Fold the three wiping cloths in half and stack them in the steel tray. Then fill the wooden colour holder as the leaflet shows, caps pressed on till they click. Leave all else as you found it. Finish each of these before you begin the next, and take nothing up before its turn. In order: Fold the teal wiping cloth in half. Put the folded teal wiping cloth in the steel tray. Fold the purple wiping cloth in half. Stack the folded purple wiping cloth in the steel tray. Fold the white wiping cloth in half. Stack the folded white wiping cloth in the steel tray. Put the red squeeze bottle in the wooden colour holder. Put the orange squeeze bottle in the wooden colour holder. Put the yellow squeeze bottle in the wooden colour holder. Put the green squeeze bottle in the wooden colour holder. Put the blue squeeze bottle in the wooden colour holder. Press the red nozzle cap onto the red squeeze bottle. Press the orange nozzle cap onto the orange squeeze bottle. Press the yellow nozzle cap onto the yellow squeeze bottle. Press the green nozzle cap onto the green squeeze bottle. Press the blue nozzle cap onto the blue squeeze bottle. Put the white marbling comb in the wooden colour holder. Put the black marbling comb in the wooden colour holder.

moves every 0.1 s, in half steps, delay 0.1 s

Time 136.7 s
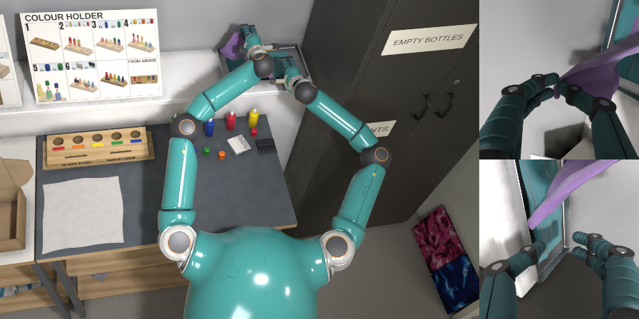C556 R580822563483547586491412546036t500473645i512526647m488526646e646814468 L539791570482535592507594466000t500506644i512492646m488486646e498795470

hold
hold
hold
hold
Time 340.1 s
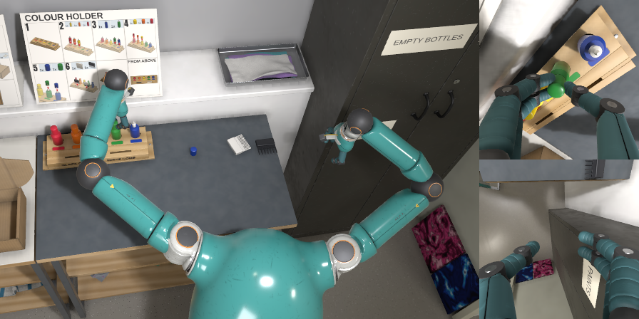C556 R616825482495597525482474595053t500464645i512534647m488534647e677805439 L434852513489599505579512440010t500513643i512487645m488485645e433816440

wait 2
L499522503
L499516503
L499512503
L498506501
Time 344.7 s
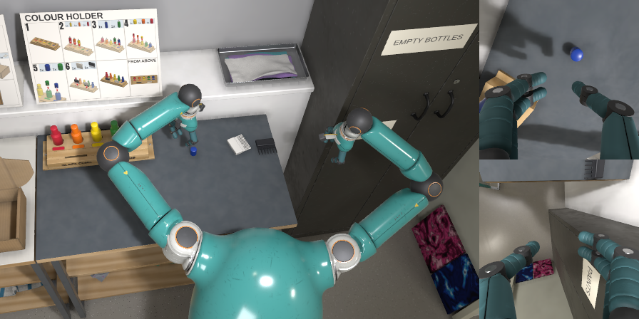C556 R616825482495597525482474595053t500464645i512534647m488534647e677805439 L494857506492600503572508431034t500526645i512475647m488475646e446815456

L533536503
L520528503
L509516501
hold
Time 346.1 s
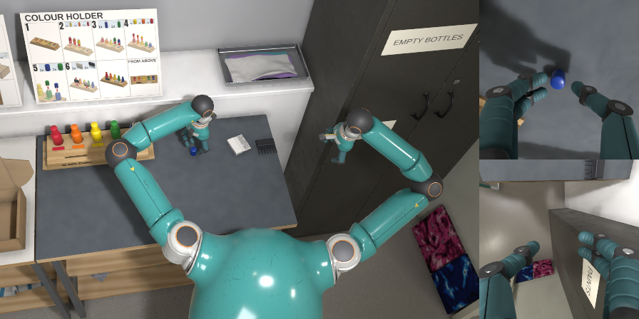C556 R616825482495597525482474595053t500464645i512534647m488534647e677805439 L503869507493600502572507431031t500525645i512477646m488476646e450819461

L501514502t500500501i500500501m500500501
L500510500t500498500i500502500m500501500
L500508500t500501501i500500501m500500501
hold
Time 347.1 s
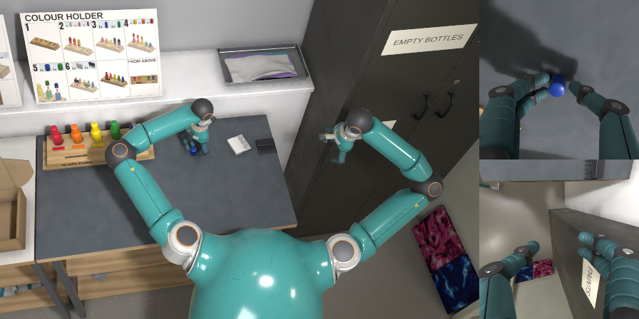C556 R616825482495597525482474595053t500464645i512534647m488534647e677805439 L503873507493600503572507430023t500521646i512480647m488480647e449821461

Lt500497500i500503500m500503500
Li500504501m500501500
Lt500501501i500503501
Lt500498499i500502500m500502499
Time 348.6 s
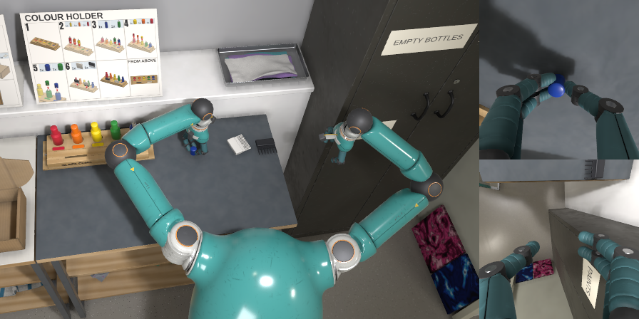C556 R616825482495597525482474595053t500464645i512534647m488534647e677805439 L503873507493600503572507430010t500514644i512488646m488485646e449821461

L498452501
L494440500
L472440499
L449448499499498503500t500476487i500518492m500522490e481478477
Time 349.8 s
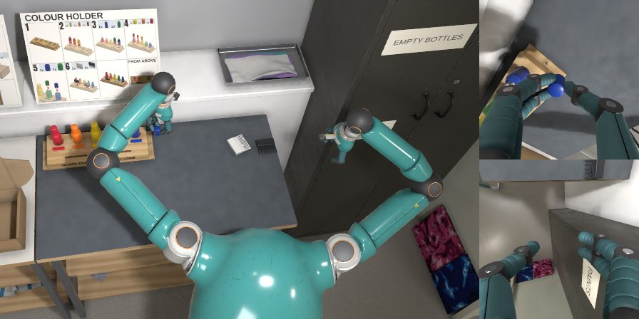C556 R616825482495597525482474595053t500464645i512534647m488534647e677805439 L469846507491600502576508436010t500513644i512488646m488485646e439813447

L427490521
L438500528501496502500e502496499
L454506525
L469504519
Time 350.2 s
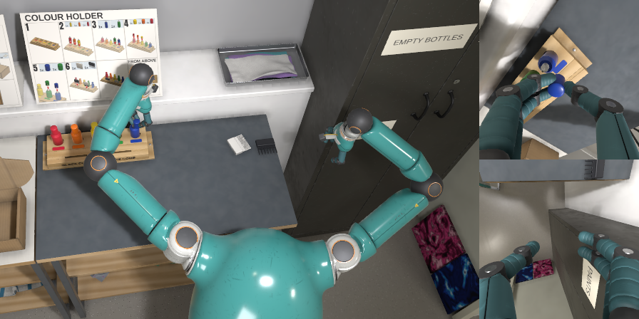C556 R616825482495597525482474595053t500464645i512534647m488534647e677805439 L452844512489599500579509439010t500513644i512488646m488485646e438813446

L486504509
hold
L500500500
hold
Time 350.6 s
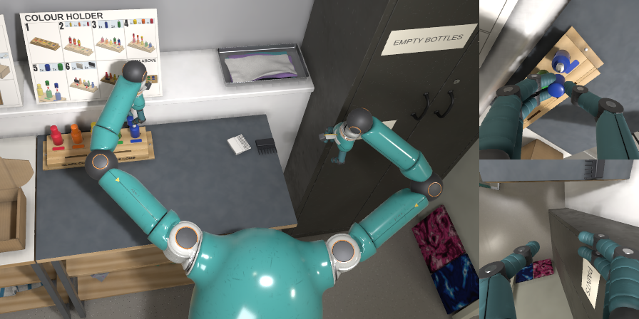C556 R616825482495597525482474595053t500464645i512534647m488534647e677805439 L448845514489599501579509439010t500513644i512488646m488485646e438813447

hold
L501500502
L503500503
L506502506
L507502508
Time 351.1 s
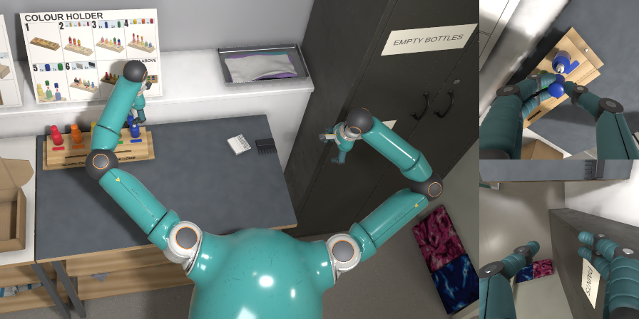C556 R616825482495597525482474595053t500464645i512534647m488534647e677805439 L448845514489599501579509439010t500513644i512488646m488485646e439813447

L507504508
L507504508
L504508505
L503510503
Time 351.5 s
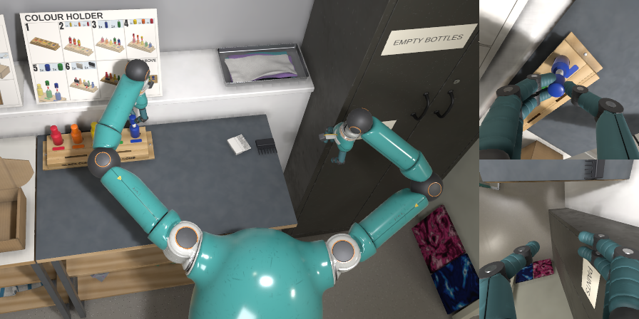C556 R616825482495597525482474595053t500464645i512534647m488534647e677805439 L450846516489599501579509439010t500513644i512488646m488485646e440813449

L501512502
L500514500
L500514500
L500514500
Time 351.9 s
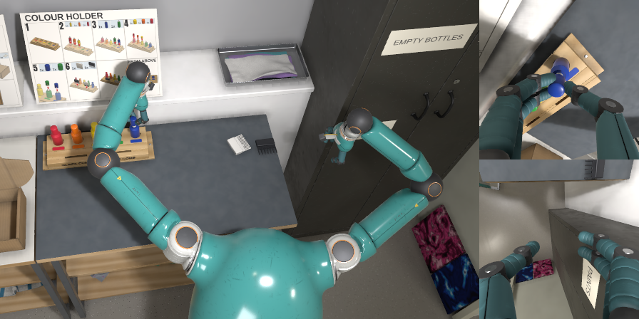C556 R616825482495597525482474595053t500464645i512534647m488534647e677805439 L450849517489599501579510439010t500513644i512488646m488485646e439814449

L500514500
L500512500
L500508500
hold
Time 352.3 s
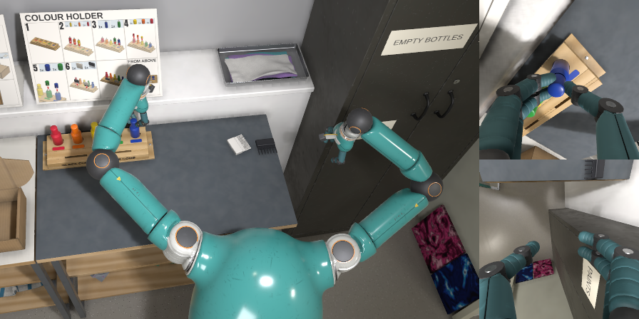C556 R616825482495597525482474595053t500464645i512534647m488534647e677805439 L450851517489599501579510439010t500513644i512488646m488485646e439815448

Lt500476487m500524489
L500504500
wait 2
L500506500
L498510501
L498512501
L498514501
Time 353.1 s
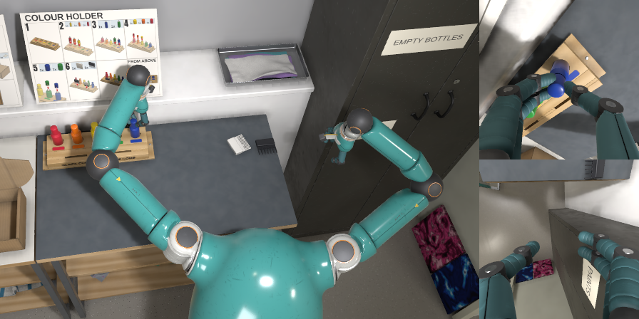C556 R616825482495597525482474595053t500464645i512534647m488534647e677805439 L450851517489599501579510439010t500513644i512488645m488485646e438815448

L498518501
L498520501t500475487i500520491m500525488
L498522501
L498526501t500474485m500524489
L499528503
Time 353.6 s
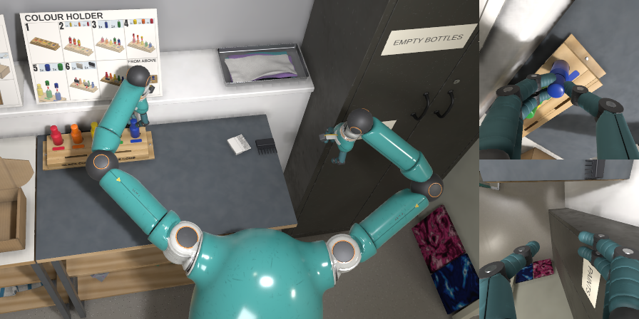C556 R616825482495597525482474595053t500464645i512534647m488534647e677805439 L450852517489599502579510439009t500513644i512488645m488485646e438815448

L497530503496500501500
L496530501t500474485i500521490
hold
hold
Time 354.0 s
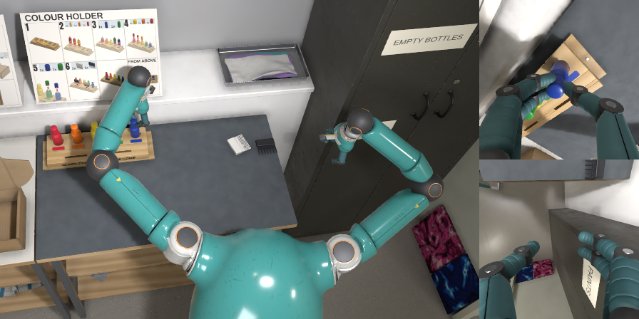C556 R617825482495597525482474595053t500464645i512534647m488534647e677805439 L450852516488599502579511439009t500512643i512487645m488484646e438816448

L496522501
L496516501
L496512501
L496506501
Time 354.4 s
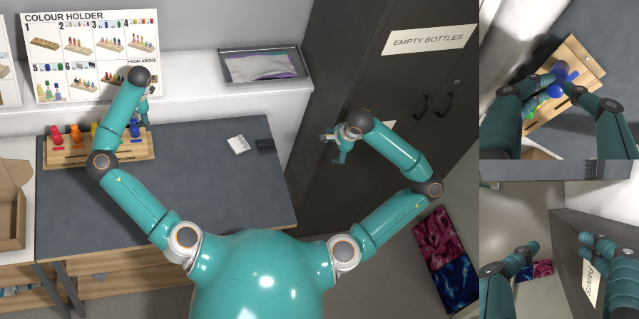C556 R616825482495597525482474595053t500464645i512534647m488534647e677805439 L450852516488599501579510439009t500512643i512487645m488484646e438816448

L498502501
L498496501
L498492501
L500488500
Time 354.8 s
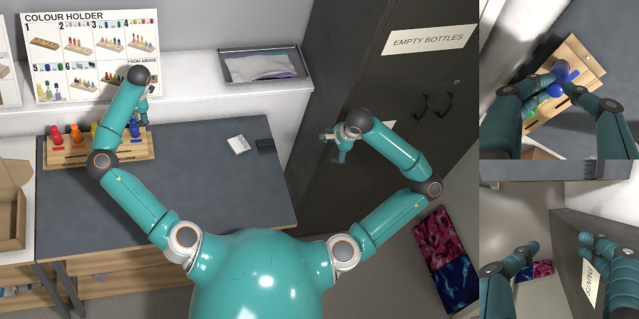C556 R616825482495597525482474595053t500464645i512534647m488534647e677805439 L450852517488599500579510439009t500512643i512487645m488484646e439815448

hold
hold
L500498500
hold
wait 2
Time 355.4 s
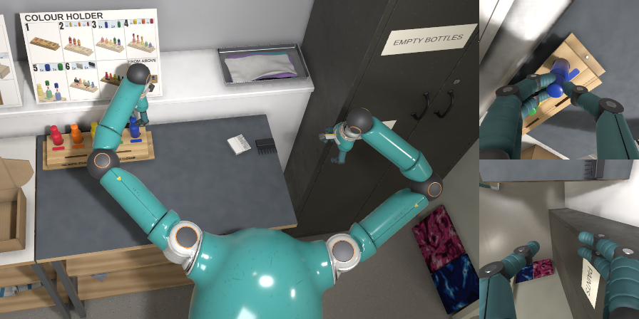C556 R616825482495597525482474595053t500464645i512534647m488534647e677805439 L450850517488599500579510439009t500512643i512487645m488484646e439815449

L500504500
L500508500
L500508500
L500508500t500480490i500517493m500520492
Lt500493497i500506498m500507498
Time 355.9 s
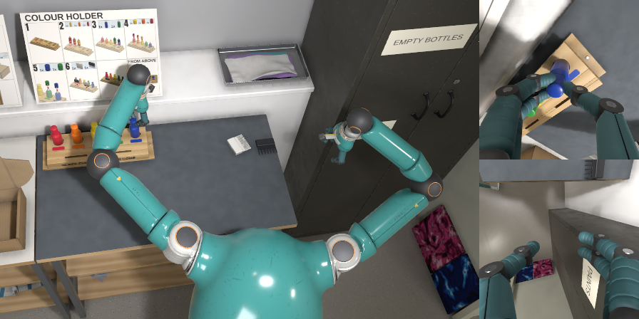C556 R616825482495597525482474595053t500464645i512534647m488534647e677805439 L450851517488599500579510439009t500512643i512487646m488484646e439815448

Lt500501500i500499500m500499500
Lt500502500i500498500m500498500
Lt500502500i500497500m500497500
Lt500503500i500496500m500496500
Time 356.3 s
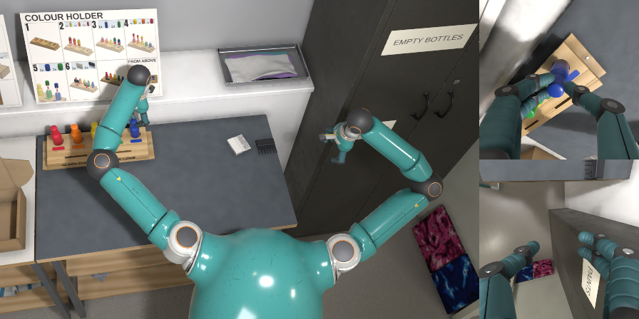C556 R616825482495597525482474595053t500464645i512534647m488534647e677805439 L450852517488599500579510439014t500515644i512486646m488482647e439816448

Lt500508500i500491500m500494499
Lt500509501i500492500
Lm500498500
Lt500503501
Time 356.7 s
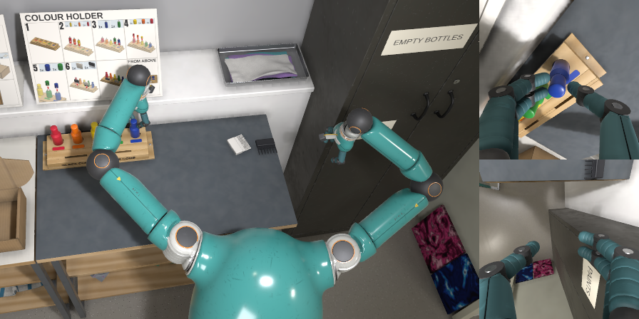C556 R616825482495597525482474595053t500464645i512534647m488534647e677805439 L450852517488599500579510439027t500522644i512478646m488477646e439816448

Li500499501
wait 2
L502486499t500501500m500499500
L506474498500498500500t500503501i500498500m500498500
L515470495501492497500
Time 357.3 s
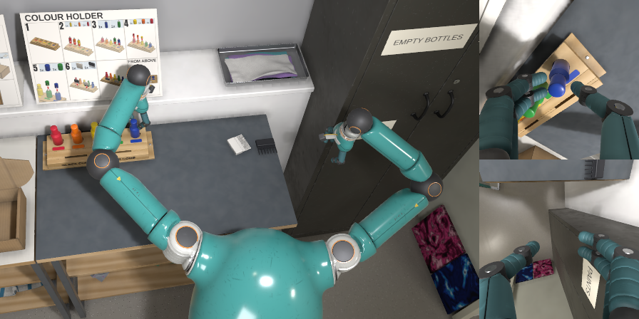C556 R616825482495597525482474595053t500464645i512534647m488534647e677805439 L450851517488599500579510439032t500525645i512476647m488476647e439815449

L526474489502486495500t500504500i500496500m500496500
L538482482504478492500
L545490478505470490500t500503500i500497500m500497500
L549496476504466488500t500504500i500496500m500496500
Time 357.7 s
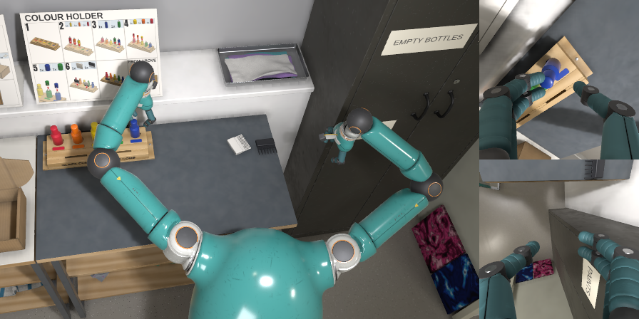C556 R616825482495597525482474595053t500464645i512534647m488534647e677805439 L456845514492600501585508448039t500529645i512472647m488473647e439814448

L550496478504466488500t500504500m500496500
L548498481503466490500t500504500i500496500m500496500e494494489
L546500486502466493500t500503500i500497500m500496500e501490496
L544502493501466496500t500503500i500497500
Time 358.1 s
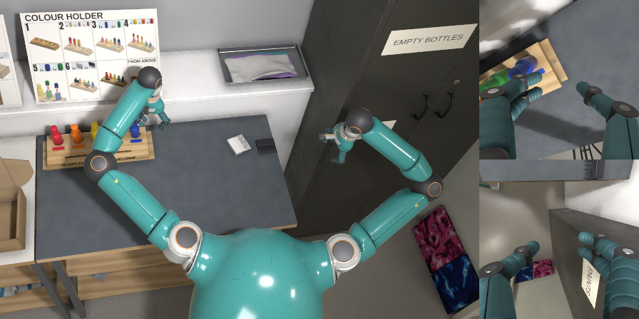C556 R616825482495597525482474595053t500464645i512534647m488534647e677805439 L466844510499600504596502472047t500533646i512469647m488468647e438813446

L542506498501466496500t500504500i500496500m500496500
L541506503499464498500t500503500
L539508503498464501500t500503500i500497500m500497500
L539508503498466501500
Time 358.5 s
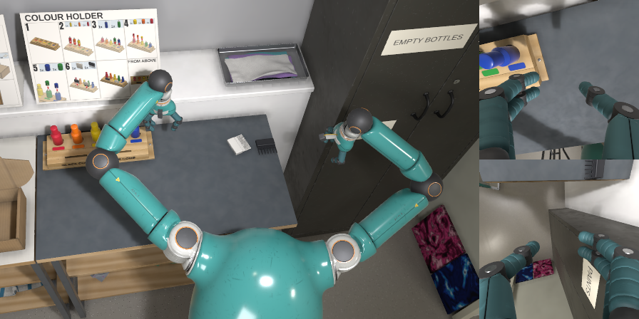C556 R616825482495597525482474595053t500464645i512534647m488534647e677805439 L476845509501600504600500498055t500537645i512465647m488465647e439812448

L539508503499464498500t500503500i500497500m500497500
L540508505499464498500t500502500
L540508505498464501500t500503500i500497500m500497500
L540508505498466501500
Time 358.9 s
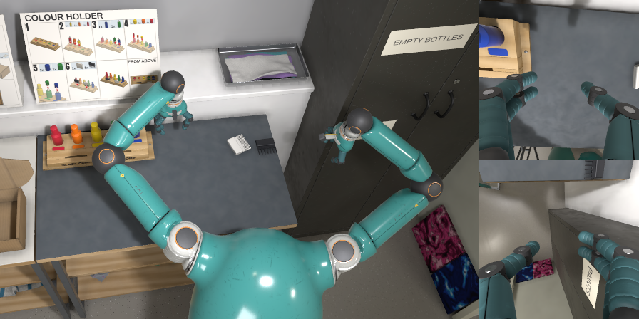C556 R616825482495597525482474595053t500464645i512534647m488534647e677805439 L485847510500600503597499525060t500539645i512462647m488462647e443812452

L539508503499466498500t500503500i500497500m500497500
L539508503499464498500
L537508504498464501500t500503500i500497500m500497500
L537508504498466501500t500502500
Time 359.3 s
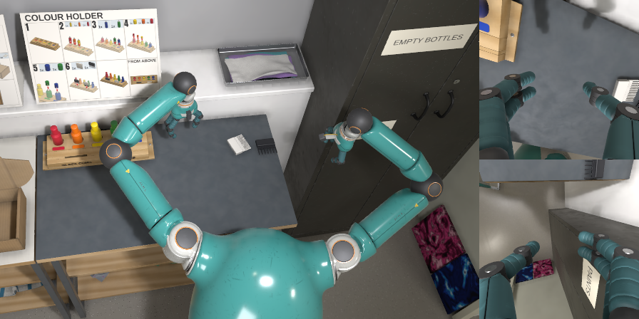C556 R616825482495597525482474595053t500464645i512534647m488534647e677805439 L493849511500600503587499550066t500542645i512459647m488459647e448812456

L537510504498466501500t500502500i500497500m500497500
L537510504499464498500m500498500e522494515
L538510506499464498500t500502500i500497500m500498500e522492514
L536508506500464500500t500502500
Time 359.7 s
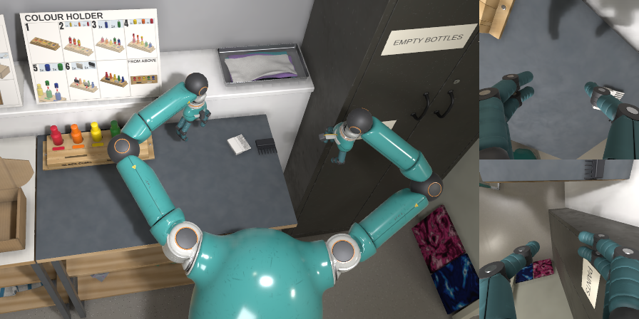C556 R616825482495597525482474595053t500464645i512534647m488534647e677805439 L502851512500600501570499571070t500544645i512457647m488457647e453812460

L534510505498466501500t500502500m500498500
L532512506497466499500t500502500
L532512506499464498500t500502500i500498500m500498500
L530512507500464500500m500498500
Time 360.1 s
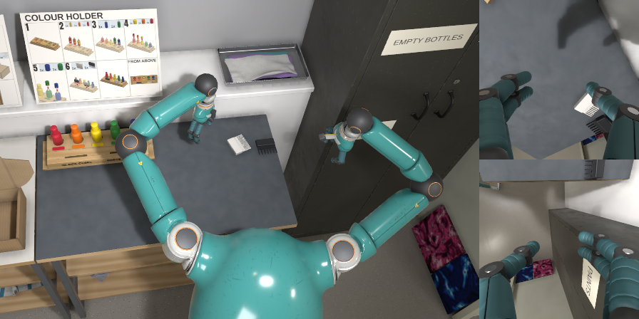C556 R616825482495597525482474595053t500464645i512534647m488534647e677805439 L509853514500600500549500587074t500546645i512455647m488455647e458811464

L528512507500466500500t500502500m500498500
L528512507499466498500t500501500
L525514506499464498500t500501500i500499500
L525514506499464498500m500499500
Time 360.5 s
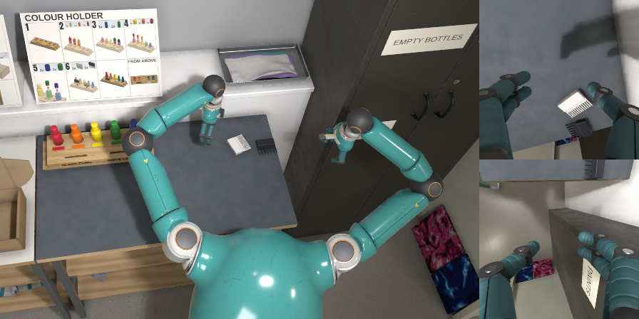C556 R616825482495597525482474595053t500464645i512534647m488534647e677805439 L516856515501600499524500597078t500548645i512454647m488453647e462812467

L524514508500466500500t500501500i500498500m500498500
L524514508500466500500
L524514508499464498500t500502500
L524514507499464498500t500501500
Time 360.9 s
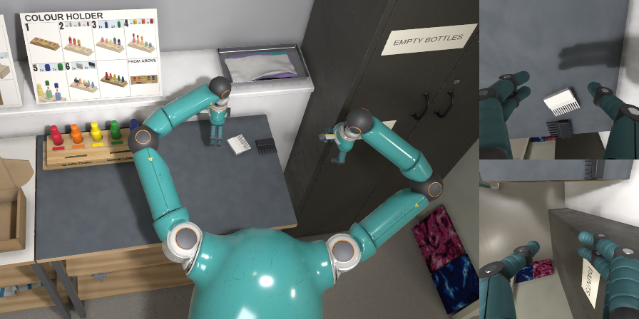C556 R616825482495597525482474595053t500464645i512534647m488534647e677805439 L522859517502600499497501600080t500549646i512452647m488452647e466812469

L524516507497466499500t500501500i500499500m500499500
L524516508499466498500t500501500
L522514509500466500500i500498500m500499500
L519512506500468500500e517494505
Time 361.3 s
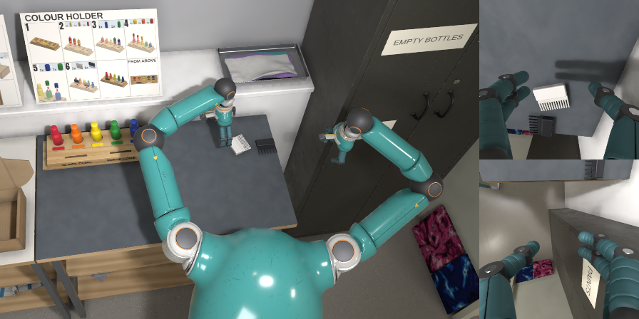C556 R616825482495597525482474595053t500464645i512534647m488534647e677805439 L527862519504600499471502596081t500550646i512451647m488451647e470814471

L518510504499474498500
L514508504499480498500
L510506503500486500500
L505504502500492500500
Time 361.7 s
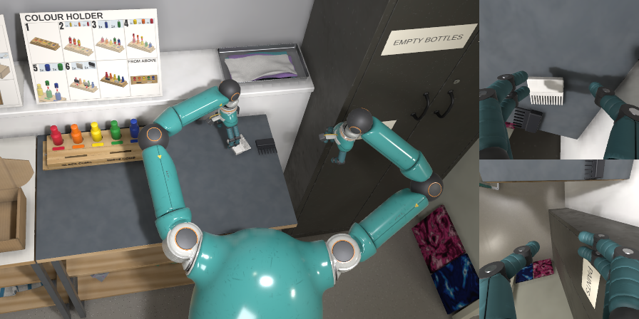C556 R616825482495597525482474595053t500464645i512534647m488534647e677805439 L531865520505600499452503588083t500550646i512450647m488451647e473813472

hold
hold
hold
B498498500
B492491500
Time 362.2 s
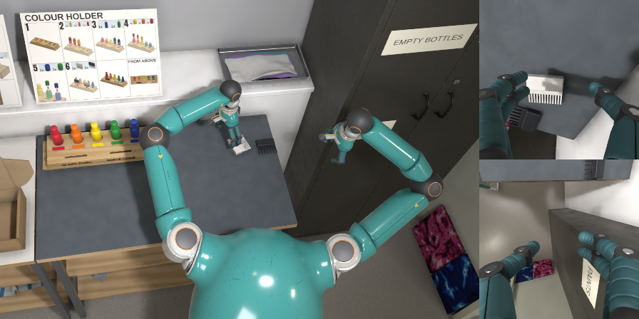C556 R616825482495597525482474595053t500464645i512534647m488534647e677805439 L531865520505600499449503586083t500550646i512450647m488451647e474813472

B485483500
B481478500
B482479500
B488485500
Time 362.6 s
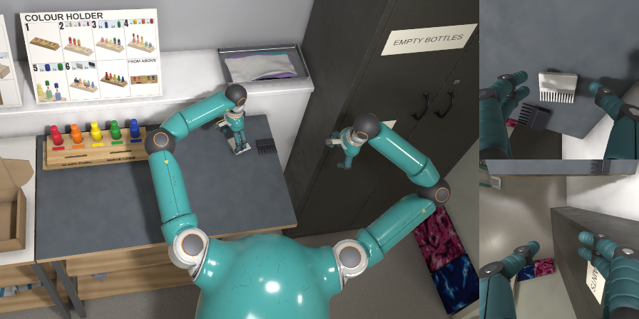C556 R622825476495597525482474595053t500464645i512534647m488534647e683805433 L538865515505600499449503586083t500550646i512450647m488451647e480813467

hold
hold
hold
hold
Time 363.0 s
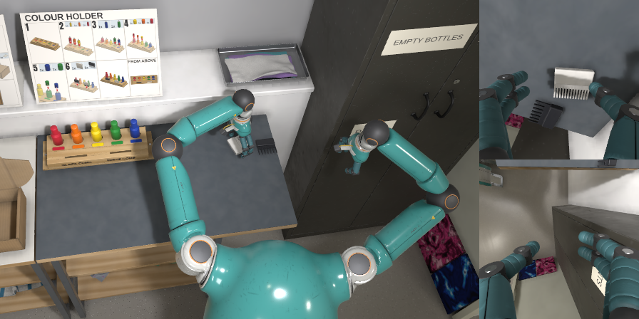C556 R626825473495597525482474595053t500464645i512534647m488534647e687805430 L542865511505600499449503586083t500550646i512450647m488451647e484813463

hold
hold
hold
L499502503
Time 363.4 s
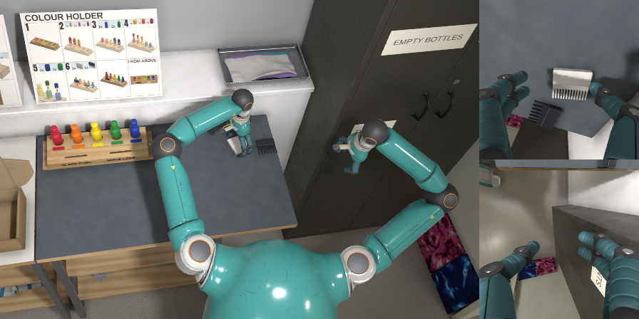C556 R626825473495597525482474595053t500464645i512534647m488534647e687805430 L541865512505600499449503586083t500550646i512450647m488451647e483813464

L498506505
L496510508
L495512510
L495514515
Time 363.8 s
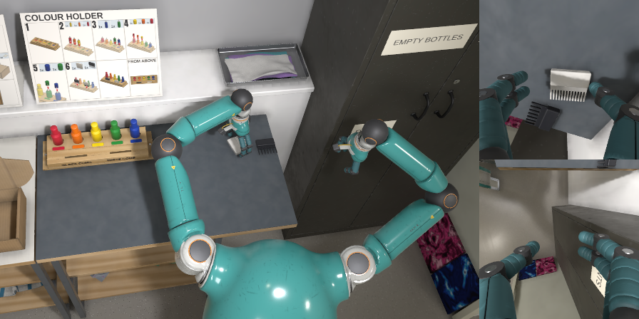C556 R626825473495597525482474595053t500464645i512534647m488534647e687805430 L541867513505600499449503586083t500550646i512450647m488451647e483814464

L495516517500502500500
L495516515
L493516515i500501500
L495518510
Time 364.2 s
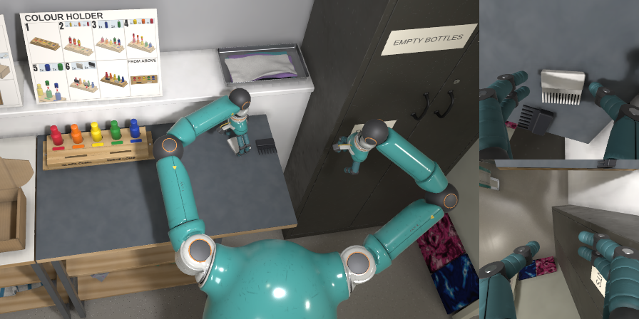C556 R626825473495597525482474595053t500464645i512534647m488534647e687805430 L539870516505600499449503586083t500550646i512450647m488451647e484816465

L498520507
L499520503
L498518501
L500514500
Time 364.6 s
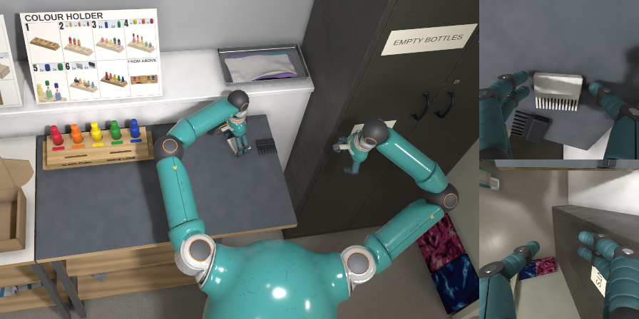C556 R626825473495597525482474595053t500464645i512534647m488534647e687805430 L539874517504600499449503586083t500550646i512451647m488451647e485818465

L500508500
L500504500
hold
hold
L500502500501500502500t500498500m500501500
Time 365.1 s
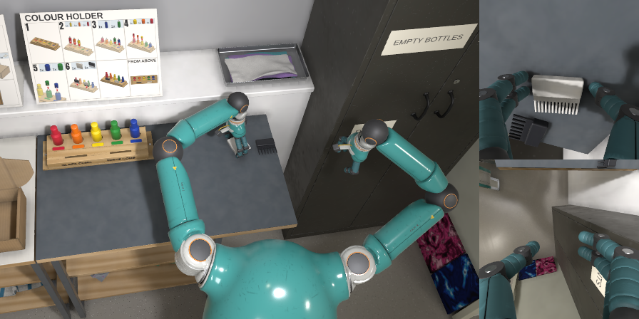C556 R626825473495597525482474595053t500464645i512534647m488534647e687805430 L539876517504600499449503586083t500550646i512451647m488451647e484819465

L500502500503500501500t500494500i500503500m500504500
L500502500t500490500i500507500m500508500
Lt500486500i500510500m500511500
Lt500487499i500510499m500510499
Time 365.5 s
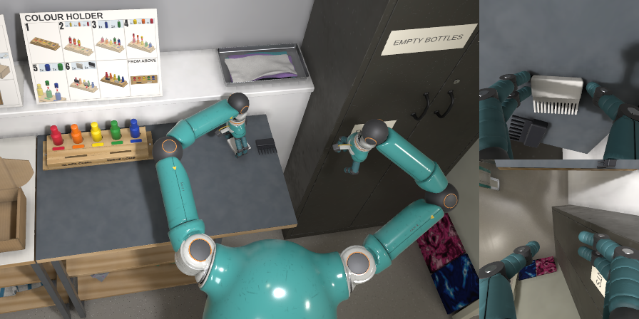C556 R626825473495597525482474595053t500464645i512534647m488534647e687805430 L538876517504600501449501586073t500545646i512455647m488456647e484819465

Lt500486498i500511499m500511499
Lt500486498i500510499m500512499
Lt500485498i500511499
Lm500512499
hold
L502500499
L502488499
L500472500
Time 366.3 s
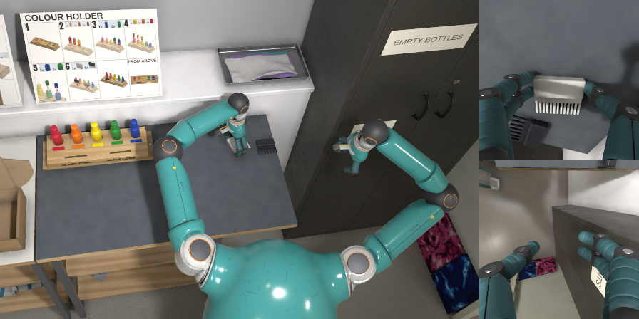C556 R626825473495597525482474595053t500464645i512534647m488534647e687805430 L539876517504600501449501586065t500541645i512459647m488459647e484819465

L498460501503504497500
L496460499506510494500
L492466496509518488500
L492472496514524485500
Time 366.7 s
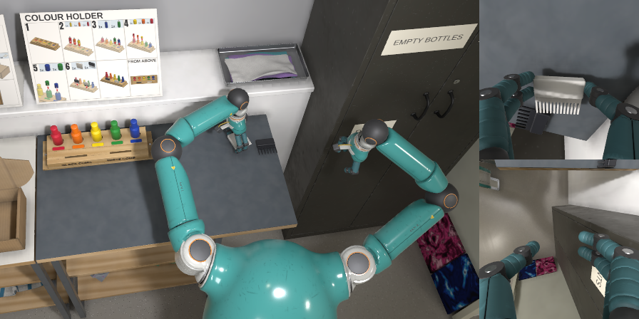C556 R626825473495597525482474595053t500464645i512534647m488534647e687805430 L538869517506600503453501588065t500541645i512459647m488459647e483816464

L490478495515526482500
L490478495515526482500
L490478497515526482500
L490478497515526482500
